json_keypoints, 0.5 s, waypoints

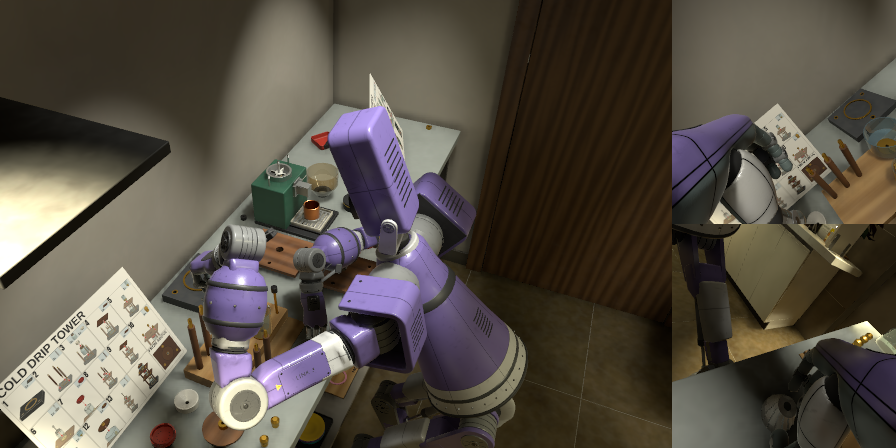R 299 -7 9, 0 0 -100, -50 86 1, 28, tips 16 17 107, 16 76 108, 7 44 74, -10 40 66. L 418 250 384, 0 0 -100, -99 15 0, 43, tips 15 -18 124, 24 -75 126, 6 -76 125, -10 -40 66. Base. Camera -170 977 1313, 30 -71 -64, -92 -40 1
{"right": {"points": [299.5, -7.6, 128.7, 310.9, -27.8, 8.6, 287.0, 13.4, 8.8], "thumb": [15.9, 17.4, 106.6], "index": [16.3, 76.5, 108.1], "middle": [6.6, 43.5, 73.8], "ring": [-9.7, 40.3, 66.1]}, "left": {"points": [417.9, 250.8, 504.3, 387.3, 255.1, 384.2, 449.3, 245.8, 384.4], "thumb": [14.6, -17.7, 124.0], "index": [23.6, -75.1, 125.6], "middle": [6.1, -75.6, 125.1], "ring": [-9.9, -40.2, 66.2]}, "base": [0.0, 0.0, 0.000]}

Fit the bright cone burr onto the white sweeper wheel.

{"right": {"points": [299.1, -7.5, 116.3, 309.8, -25.6, -3.8, 288.1, 11.7, -3.6], "thumb": [16.4, 21.4, 106.6], "index": [16.8, 72.5, 108.1], "middle": [5.6, 43.6, 75.0], "ring": [-9.7, 39.7, 65.8]}, "left": {"points": [417.9, 250.7, 504.4, 387.6, 255.0, 384.3, 449.0, 245.8, 384.5], "thumb": [14.7, -18.6, 124.0], "index": [23.6, -74.5, 125.6], "ring": [-9.9, -40.2, 66.3]}, "base": [-0.1, 0.1, 0.000]}
